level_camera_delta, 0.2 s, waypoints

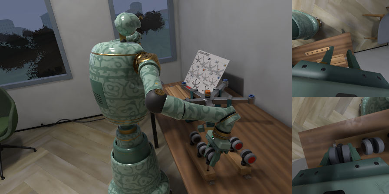R 195 633 671, -35 93 -6, -16 0 99, 47. L -113 434 1758, 1 100 1, 33 -1 94, 42. Base. Camera 737, -5 41 91, 99 13 0

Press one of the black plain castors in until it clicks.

R499499500500500500490 L500500500 B500500500
